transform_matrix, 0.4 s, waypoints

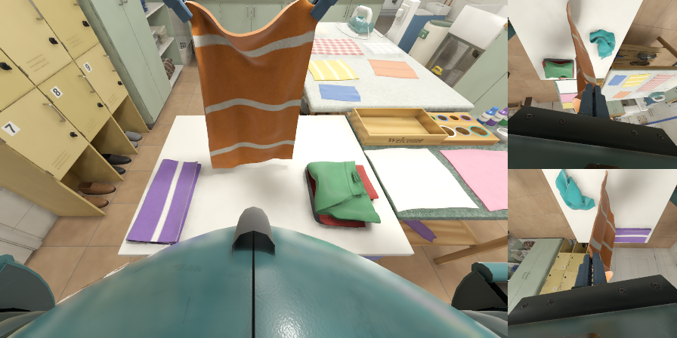R 513 -111 1259, 25 49 -84, -96 -1 -29, 4. L 514 119 1255, 25 -49 -84, 96 -1 29, 3. Base. Head 0 52. Camera 105 0 1335, 62 0 -78, 0 -100 0
right matrix: 0.143 -0.958 0.247 0.513 -0.874 -0.005 0.486 -0.111 -0.464 -0.286 -0.838 1.259; gripper: 0.004
left matrix: 0.151 0.957 0.246 0.514 0.874 -0.013 -0.486 0.119 -0.462 0.288 -0.839 1.255; gripper: 0.003
base: 0.000 0.000 0.000
head: -0.001 0.901

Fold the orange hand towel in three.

right matrix: 0.145 -0.958 0.246 0.513 -0.874 -0.007 0.486 -0.111 -0.464 -0.286 -0.839 1.259; gripper: 0.000
left matrix: 0.152 0.957 0.247 0.514 0.874 -0.014 -0.486 0.119 -0.462 0.290 -0.838 1.255; gripper: 0.000
